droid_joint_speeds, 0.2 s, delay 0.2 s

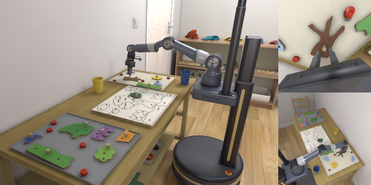R joints 0 78 20 5 78 -52, 756 15 881, 7 9 -99, -78 63 0, 29. Torso joints 514. Base. Camera -89 1579 1449, 40 -83 -39, -90 -43 1

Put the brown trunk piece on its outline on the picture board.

[0.00, 0.00, -0.01, 0.00, 0.00, 0.00, 0.73, 0.000, 0.000, 0.000, 0.00]
